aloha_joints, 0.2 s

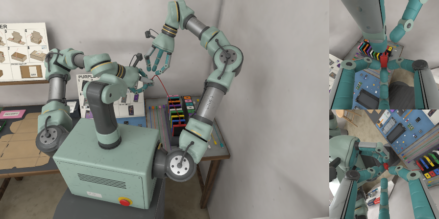R joints 132 22 -99 75 -71 125 -107, 404 -48 542, -32 32 -89, 50 -75 -44, 24, tips 0 -20 146, 17 10 147, -17 10 146. L joints 109 27 -62 136 -130 98 -21, 383 -29 476, 53 -58 -62, -43 -81 39, 12, tips 0 16 133, 14 -9 133, -9 -5 130. Torso joints 423. Base. Camera -360 -235 1002, 74 13 -66, 19 -98 2
[1.906, 0.467, -1.078, 2.372, -2.260, 1.712, -0.370, 0.09, 0.000, 0.016, 0.133, 0.014, -0.009, 0.133, -0.009, -0.005, 0.130, 2.302, 0.377, -1.720, 1.302, -1.247, 2.183, -1.867, 0.17, 0.000, -0.020, 0.146, 0.017, 0.010, 0.147, -0.017, 0.010, 0.146, 0.423, 0.000, 0.000, 0.000]

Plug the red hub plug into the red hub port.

[1.906, 0.467, -1.077, 2.372, -2.260, 1.712, -0.370, 0.00, 0.000, 0.013, 0.131, 0.011, -0.004, 0.130, -0.009, -0.006, 0.131, 2.302, 0.377, -1.720, 1.302, -1.247, 2.182, -1.867, 0.17, 0.000, -0.021, 0.147, 0.017, 0.010, 0.147, -0.017, 0.010, 0.146, 0.423, 0.000, 0.000, 0.000]
